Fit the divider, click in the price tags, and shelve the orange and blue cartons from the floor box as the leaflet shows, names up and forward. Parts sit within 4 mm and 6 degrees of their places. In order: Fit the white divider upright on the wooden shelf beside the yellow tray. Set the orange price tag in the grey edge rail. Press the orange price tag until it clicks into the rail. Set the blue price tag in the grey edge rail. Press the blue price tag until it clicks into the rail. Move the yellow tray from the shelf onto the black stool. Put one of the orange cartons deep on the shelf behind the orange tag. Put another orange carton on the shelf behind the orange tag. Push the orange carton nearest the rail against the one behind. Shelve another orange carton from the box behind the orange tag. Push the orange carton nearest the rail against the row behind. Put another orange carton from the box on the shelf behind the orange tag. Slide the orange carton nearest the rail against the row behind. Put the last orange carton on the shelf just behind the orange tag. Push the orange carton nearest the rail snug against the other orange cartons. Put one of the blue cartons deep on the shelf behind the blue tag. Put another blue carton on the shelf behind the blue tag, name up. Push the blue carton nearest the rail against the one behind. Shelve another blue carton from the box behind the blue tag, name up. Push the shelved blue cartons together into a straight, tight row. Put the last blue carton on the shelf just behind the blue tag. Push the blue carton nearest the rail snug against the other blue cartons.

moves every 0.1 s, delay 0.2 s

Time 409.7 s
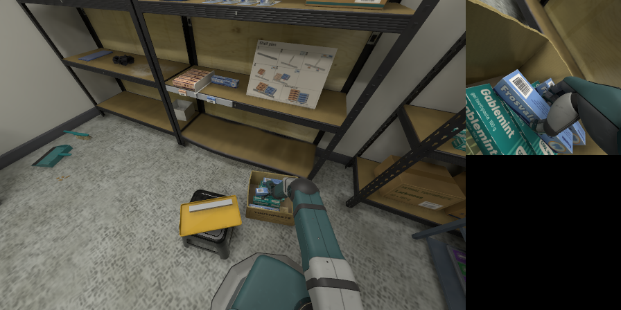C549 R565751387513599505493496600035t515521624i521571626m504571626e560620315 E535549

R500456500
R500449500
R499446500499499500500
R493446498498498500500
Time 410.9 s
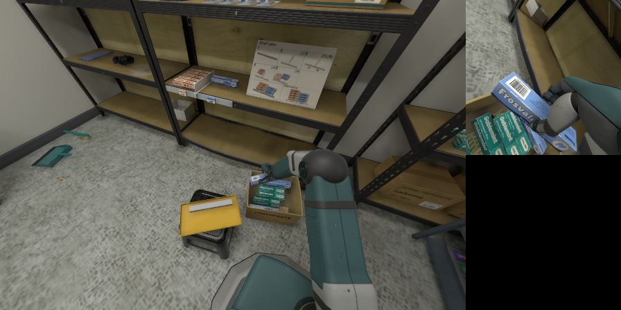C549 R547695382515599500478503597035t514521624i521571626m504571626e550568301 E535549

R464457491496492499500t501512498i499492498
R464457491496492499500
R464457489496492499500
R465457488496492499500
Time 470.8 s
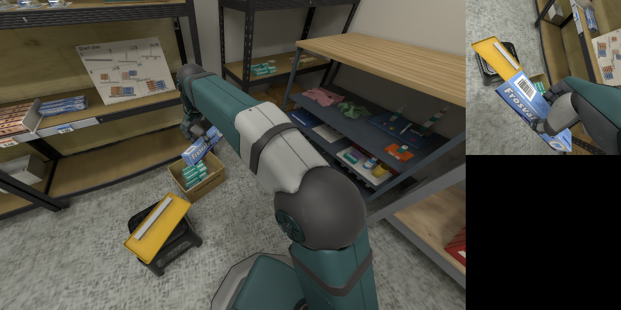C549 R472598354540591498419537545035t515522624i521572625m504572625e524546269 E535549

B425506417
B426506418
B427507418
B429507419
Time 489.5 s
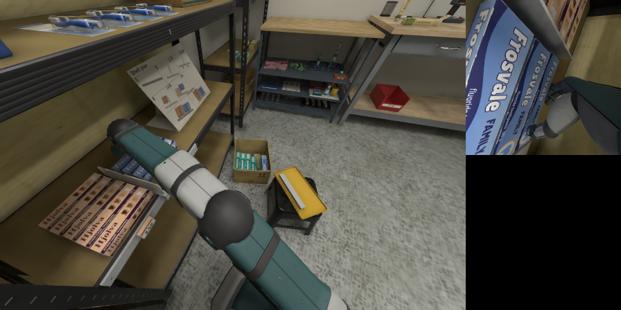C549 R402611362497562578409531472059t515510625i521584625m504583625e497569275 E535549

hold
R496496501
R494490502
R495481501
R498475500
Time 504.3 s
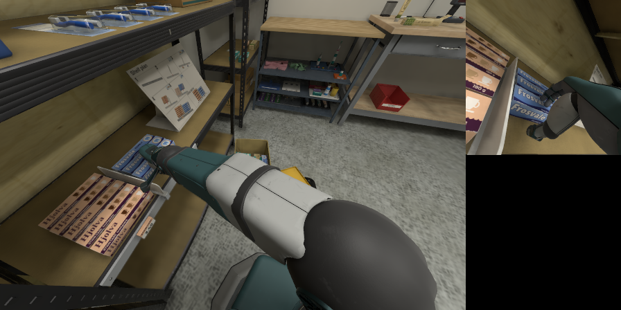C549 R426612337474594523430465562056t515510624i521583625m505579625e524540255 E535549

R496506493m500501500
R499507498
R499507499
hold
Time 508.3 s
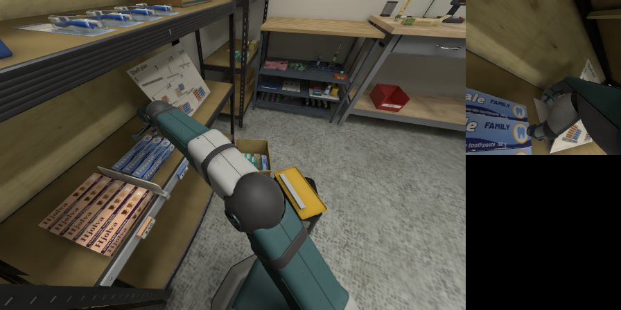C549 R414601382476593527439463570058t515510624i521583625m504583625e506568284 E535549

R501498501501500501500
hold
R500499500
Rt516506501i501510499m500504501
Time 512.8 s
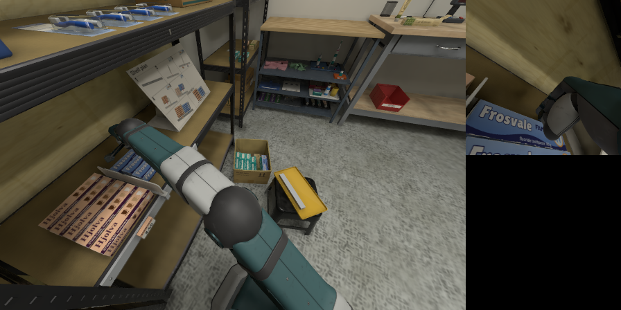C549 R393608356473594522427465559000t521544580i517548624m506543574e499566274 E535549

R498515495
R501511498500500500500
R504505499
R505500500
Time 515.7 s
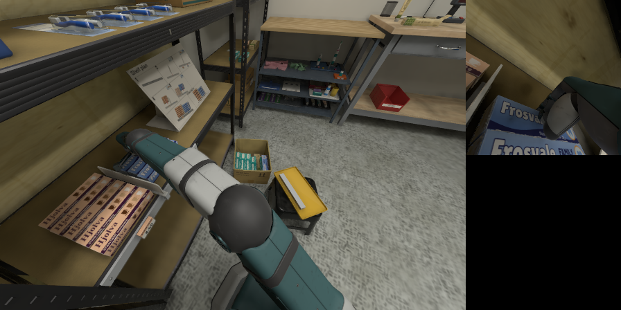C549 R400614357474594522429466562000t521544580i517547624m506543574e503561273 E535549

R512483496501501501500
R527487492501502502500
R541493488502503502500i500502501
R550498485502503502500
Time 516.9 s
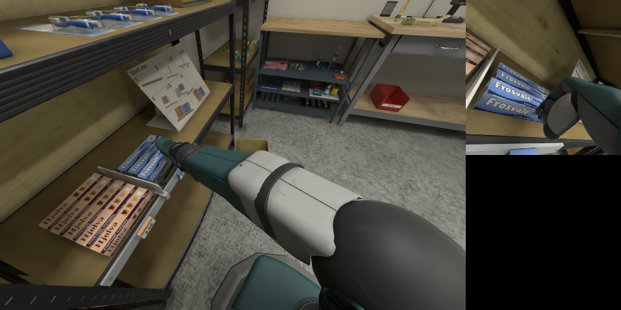C549 R439613346471591531438458566000t521544580i518548625m506543574e529538256 E535549

R493504503500499500500
R492501503
R492500502500499500500
R491499502
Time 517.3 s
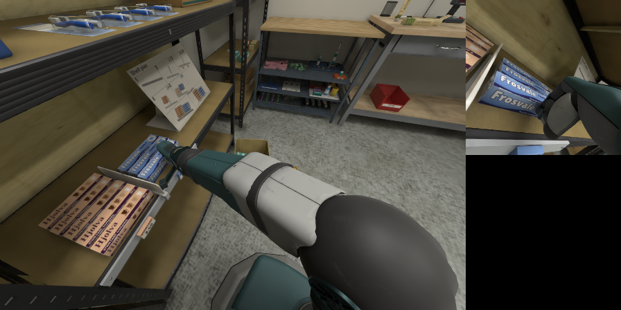C549 R436615348471591530438458566000t521544580i518547624m506543574e527540258 E535549

R490499503500499500500i499502501
R492500503
Ri499504501
R499500500i499503501
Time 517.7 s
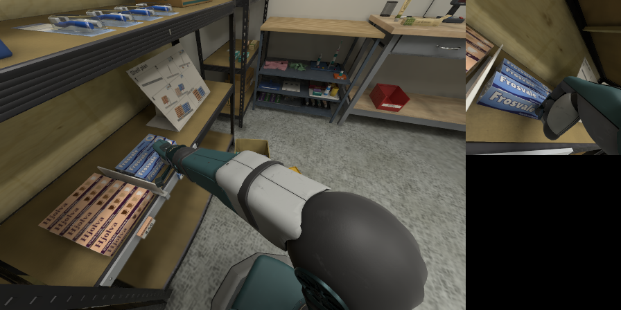C549 R433615349471591530437458565000t521544580i518545624m506543574e524541259 E535549

hold
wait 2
Ri499502501
hold
Ri499503501
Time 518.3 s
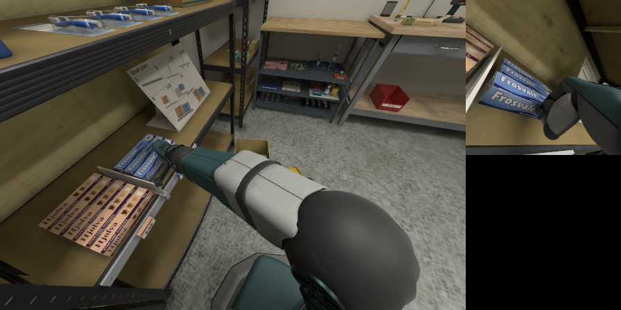C549 R433615349471591530437458565000t521544580i517548624m506543574e524541259 E535549

Ri499504501
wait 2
R499500500
R498500501i499504501
hold
R501500502
R506499504500501499500
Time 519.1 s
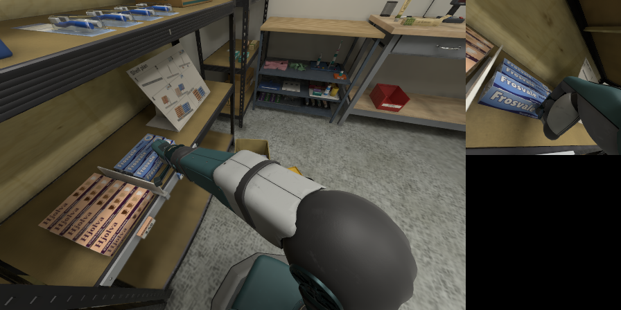C549 R432615349471591530437458565000t521544580i517547624m506543574e524541260 E535549

R511499514499503499500
R513498528498505499500i500501500
R513499539498506498500
R514499545498506498500
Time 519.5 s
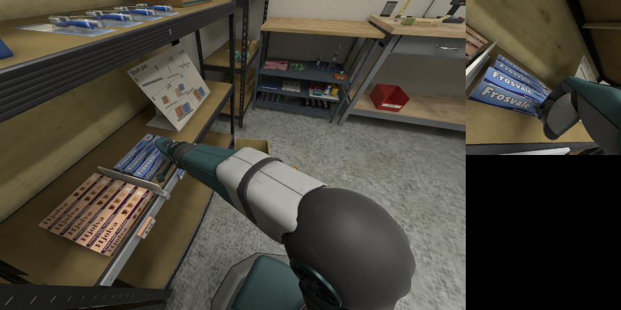C549 R436614355473592530439460569000t521544580i517548624m506543574e524542262 E535549

R512499546499506499500i500502501
R503499543499505499500i500502501
R489499535499502499500
R473500524499499499500
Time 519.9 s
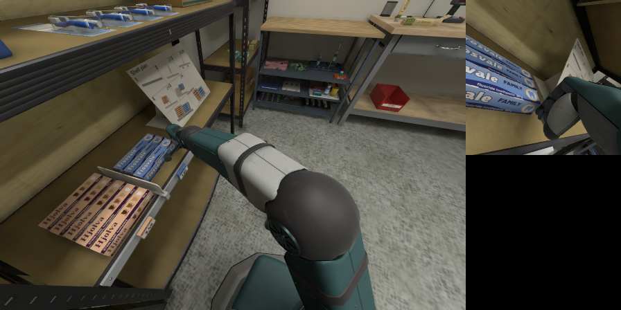C549 R440614374478593529444463574000t521544580i518547624m506543574e521548272 E535549

R463499516500497499500
R461499512500496500500
R468499508500497500500
R479500504
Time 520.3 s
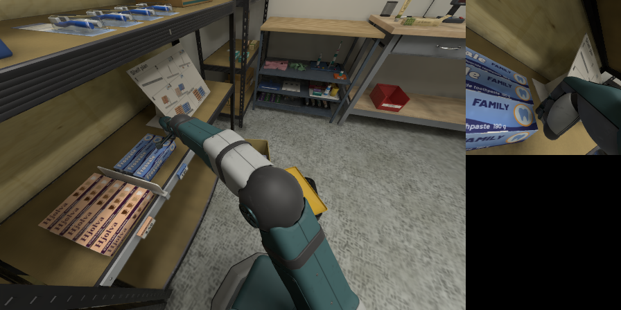C549 R426614382479594527441466573000t521544580i518548625m506543574e512560281 E535549

R490499500
R495499496501499501500
R498499495
R499499495500499500500
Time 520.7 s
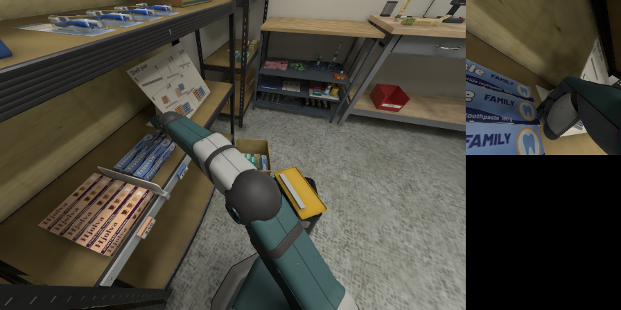C549 R420614382478594527440465572000t521544580i518548625m506543574e509565283 E535549

R499500496
R499500498
hold
Ri499499500
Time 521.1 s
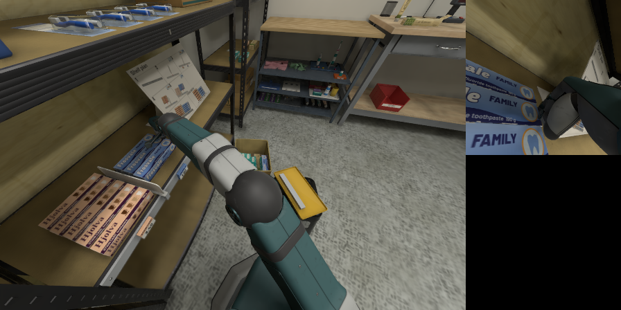C549 R420614381478594527439465571000t521544580i518549625m506543574e509564282 E535549

Ri500499500
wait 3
R499500499
R498500499
R497500500
R497500501
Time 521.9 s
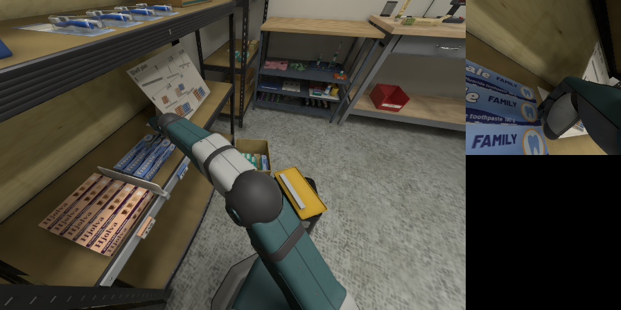C549 R419614381477594526439465571000t521544580i518548624m506543574e508564282 E535549

R496500501
R495499501
R495499501500499500500
R496499501
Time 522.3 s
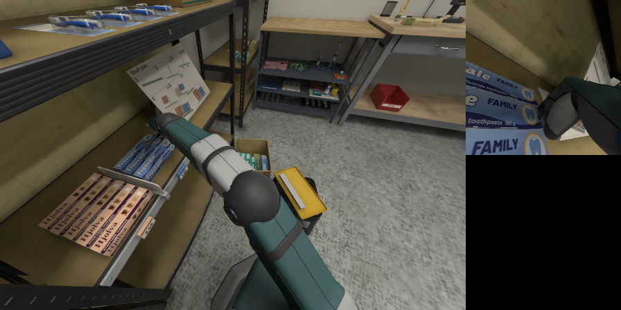C549 R418614381477594526439465571000t521544580i518548624m506543574e507566283 E535549

R497500501
R499500501
R502500502
R504500504500501500500
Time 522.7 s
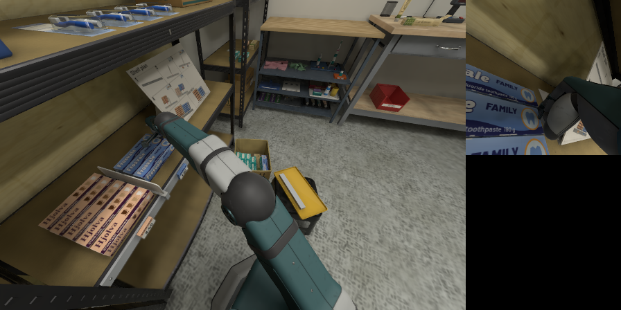C549 R416614382477594526438465571000t521544580i518547624m506543574e506567283 E535549

R500499507
R494499508
R488500507500499500500
R485500505
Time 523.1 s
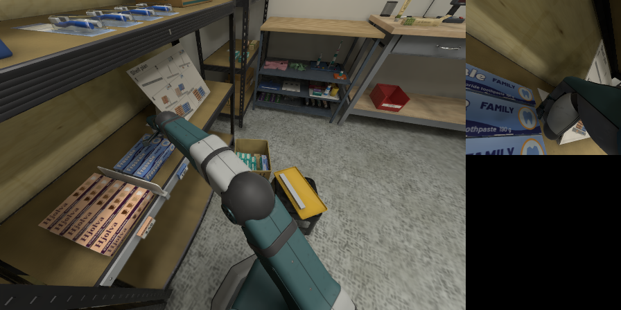C549 R416614384478594526439465571000t521544580i518548624m506543574e505570285 E535549

R488500502
R493500499
R497499497501499500500
R498500496
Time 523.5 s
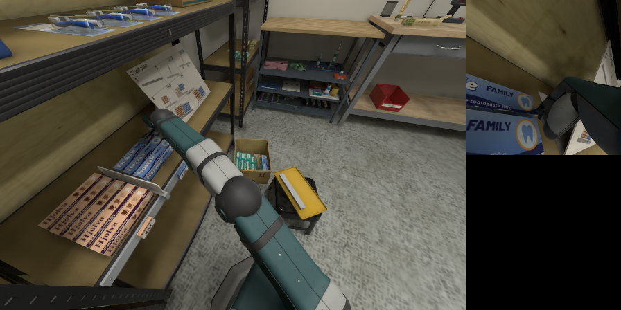C549 R411614385477594526438466571000t521544580i518548624m506543574e502577288 E535549

R499499496
R499499496
R499500497
R499500498500500500500
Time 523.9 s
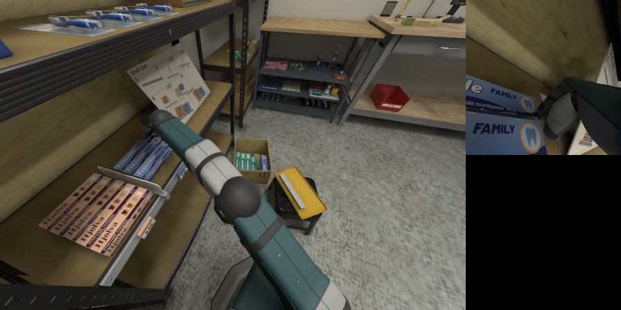C549 R411614384477594526437465570000t521544580i517548625m506543574e502575286 E535549

hold
hold
hold
hold
hold
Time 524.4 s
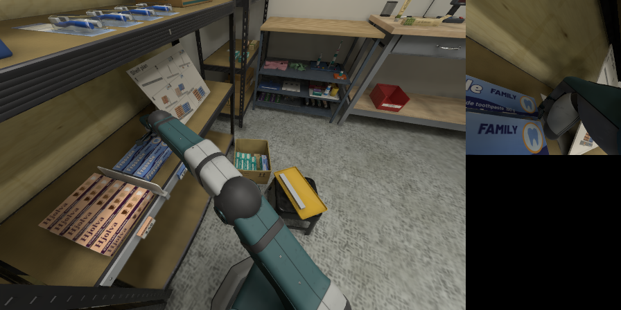C549 R410614383477594526437465570000t521544580i517548625m506543574e502575286 E535549

R502497503
R504492505500501500500
R506483503
R508476498
R518477492500501500500
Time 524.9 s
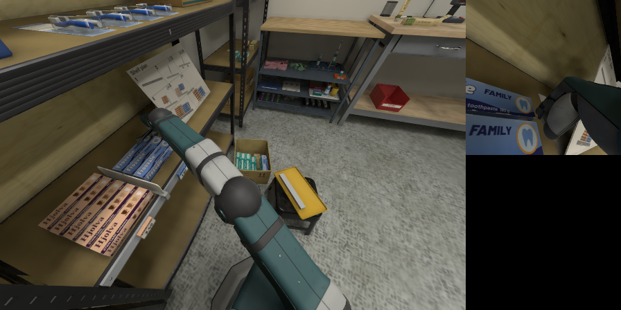C549 R412609384477594526438465570000t521544580i518548625m506543574e503575287 E535549

R529482487500502500500
R538485482500503500500
R542487480500503500500
R544487479500503500500
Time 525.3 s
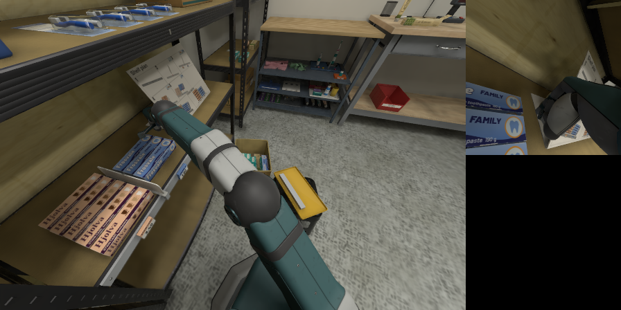C549 R425602378477594527440465572000t521544580i518548625m506543574e511559279 E535549

R544488480499503499500
R543489481499503499500
R541490481499503499500
R536491484499503499500
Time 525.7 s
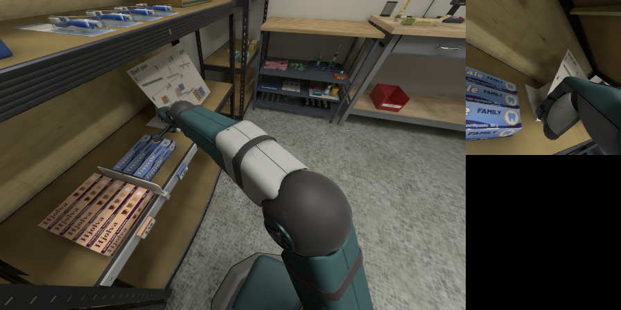C549 R441597371479593528443464574000t521544580i518548625m506543574e524544267 E535549

R528493488499503500500
R515496494
R506498498
hold
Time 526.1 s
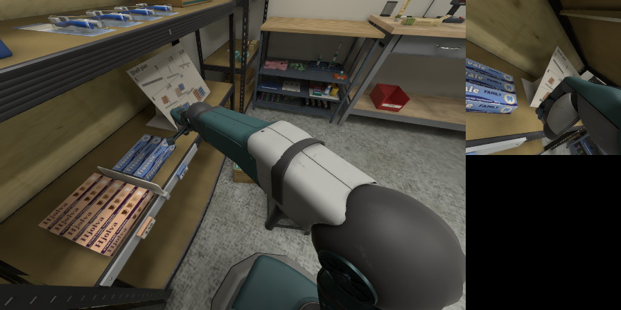C549 R452594365479594529447465577000t521544580i518548625m506543574e532539259 E535549

hold
Ri500501500
Rt499500508i499509502m500500504
Rt498492529i499528505m499505523
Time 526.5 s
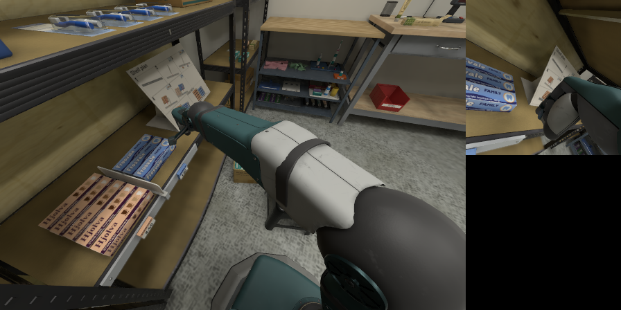C549 R453594365480594528446465577000t521544580i518548624m506543574e532538259 E535549

Rt496467543i501544503m498528544
Rt495449534i503542499m498552544
Rt496454515i502531495m499552527
Rt498471500i503517496m500538508
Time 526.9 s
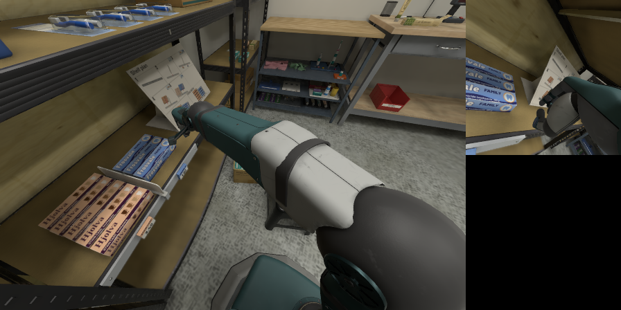C549 R453594365480594528446465577045t517518623i518588628m504567618e532538259 E535549

Rt499487498m500519501
Rt500494499m500508499
hold
hold
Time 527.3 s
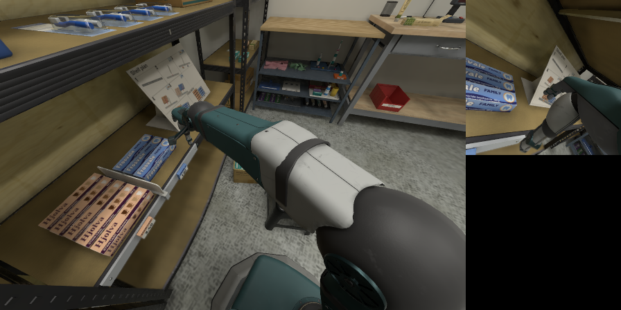C549 R453594365480594528446465577096t515488623i521606624m504606625e532538259 E535549

Rm500501500 B500500496
B500500488
B500500478
R501500501 B500500470
B500500462
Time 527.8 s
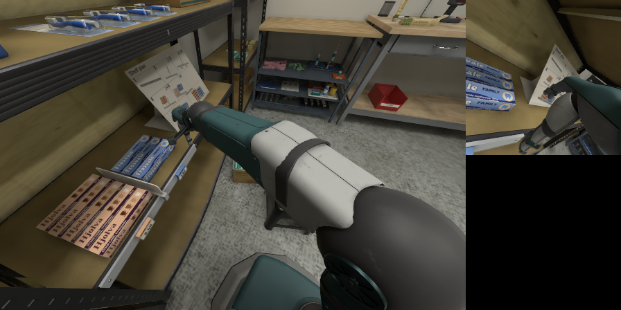C549 R453594365480594528446465577096t515488623i521606624m504607625e532538259 E535549

B500500454
B500500446
R501500500500500500500 B500500440
B500500435
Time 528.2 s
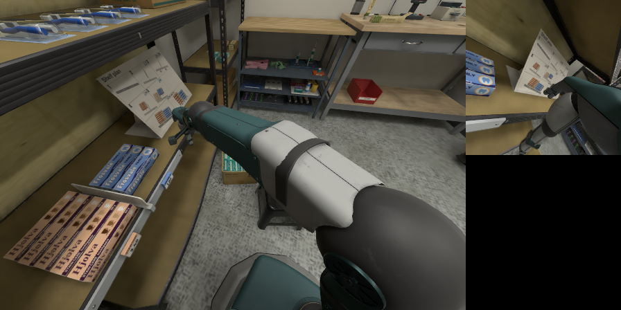C549 R453594366480594528446465577096t515488623i521606624m504607625e533538260 E535549

B500500430
B500500425
B500500421
B500500419
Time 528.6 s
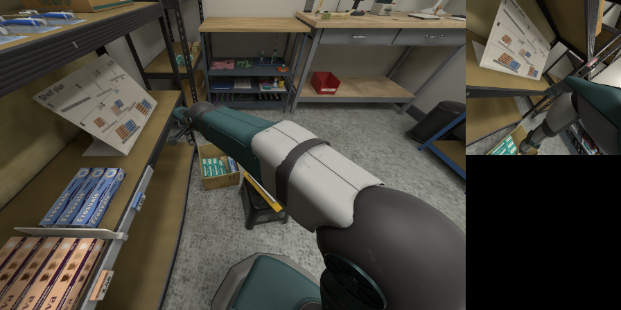C549 R453594366480594528446465577096t515488623i521606624m504607625e533538260 E535549

R501499501 B500500418
B500500416
R501500500 B500500416
B500500417
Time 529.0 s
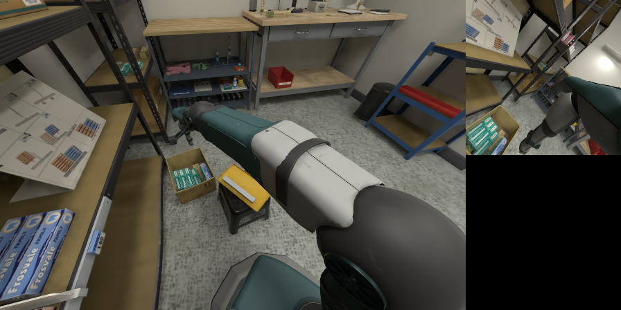C549 R453594366480594529447465577096t515488623i521606624m504607625e532538259 E535549

B500500421
B500500424
B500500427
B500500431
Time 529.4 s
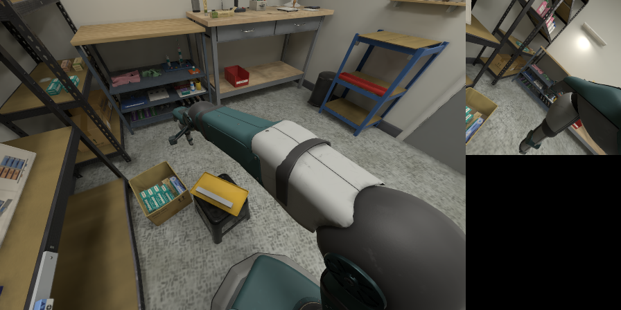C549 R453594366480594528447465577096t515488623i521606624m504607625e533538260 E535549

R500500500 B500500437
B500500443
B500500451
R500499500 B500500458
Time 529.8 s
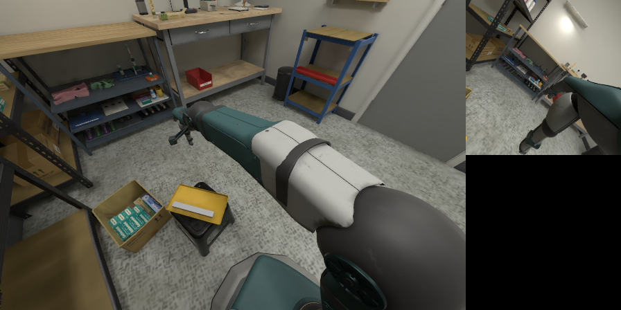C549 R453594366480594528446465577096t515488623i521606624m504607625e533538260 E535549

B500500466
R500500499 B500500474
B500500483
R499500499 B500500492
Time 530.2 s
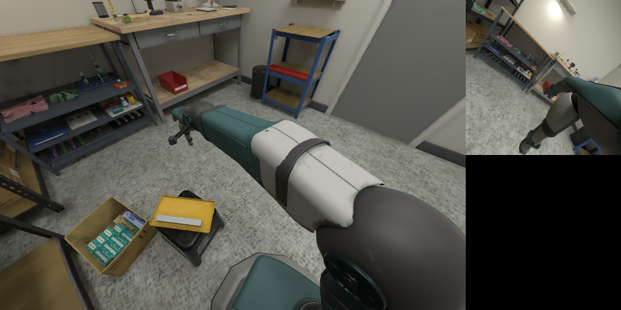C549 R453594365480594528446465577096t515488623i521606624m504607625e532538259 E535549

B502500500
B506500506
B512500511
B518500516
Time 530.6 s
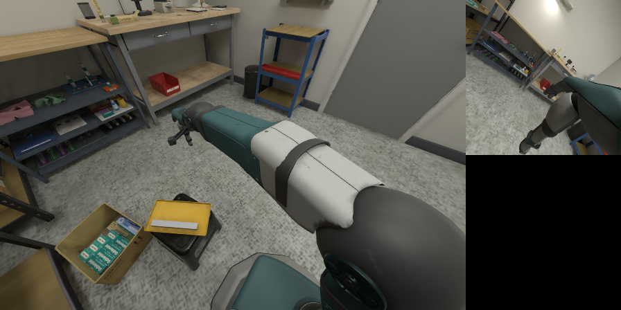C549 R453594365480594528446465577096t515488623i521606624m504607625e532538260 E535549

B523500520
R499500500 B529501525
B534501529
B539501532
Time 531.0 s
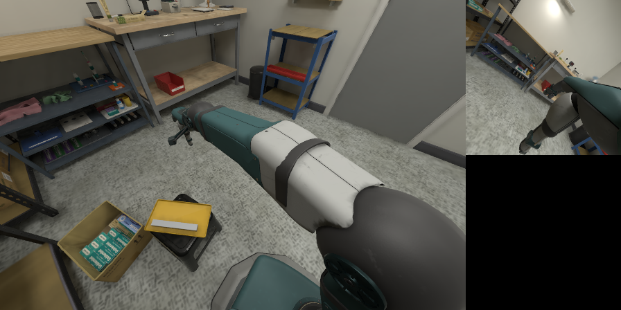C549 R453594365480594528446465577096t515488623i521606624m504607625e533538261 E535549

B544501536
B549502541
B553502545
B557503547
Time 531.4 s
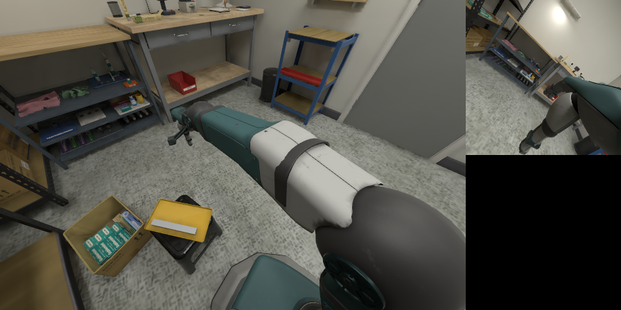C549 R453594365480594528446465577096t515488623i521606624m504607625e532539259 E535549

B560503550
B563503552
B567503554
B569504557
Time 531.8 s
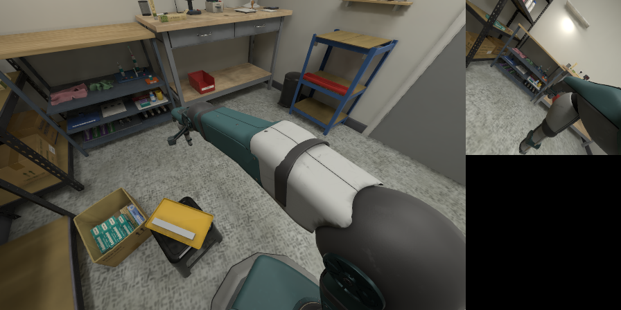C549 R453594365480594528446465577096t515488623i521606624m504607625e533539262 E535549

R499500499 B571504559
B573504559
R500500500500500500500 B574504560
B575505562
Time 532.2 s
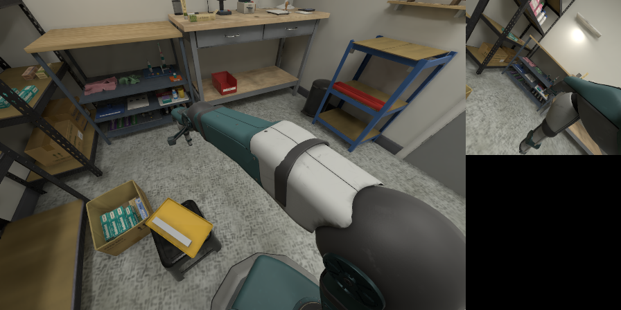C549 R452594365480594528446465577096t515488623i521606624m504607625e533539262 E535549

B575505562
B574505560
B574505560
B573505559
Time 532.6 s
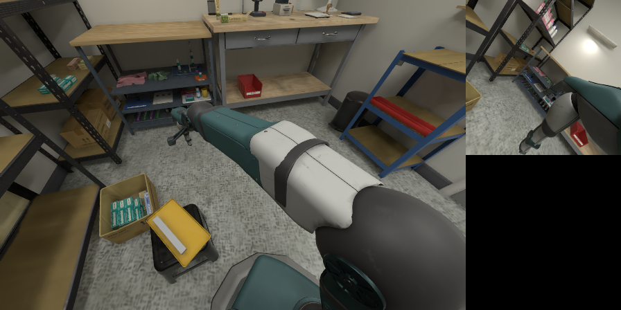C549 R452594365480594528446465577096t515488623i521606624m504607625e533539262 E535549

B572504558
B570504556
B568504555
B565504554
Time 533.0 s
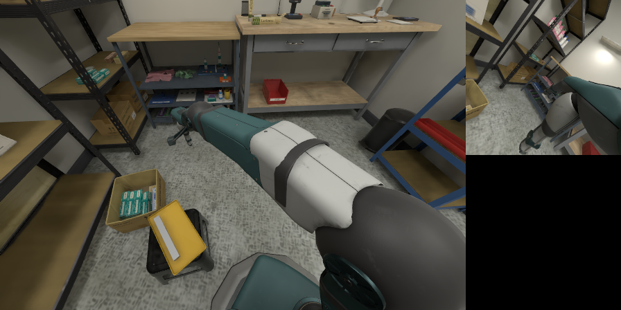C549 R452594365480594528446465577096t515488623i521606624m504607625e533539262 E535549

B561504550
R500499500 B558503547
B555503543
B551503540
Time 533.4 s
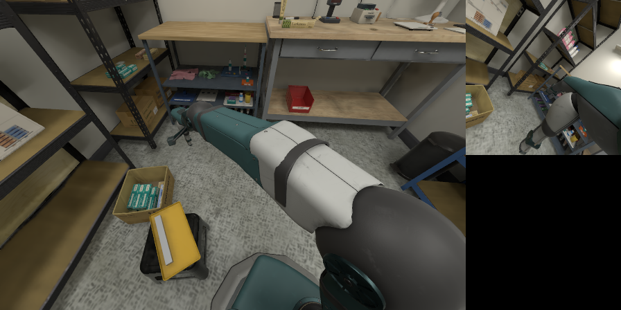C549 R452594365480594528446465577096t515488623i521606624m504607625e532539259 E535549

B546502536
B541502531
R501500500 B536502528
B531501523
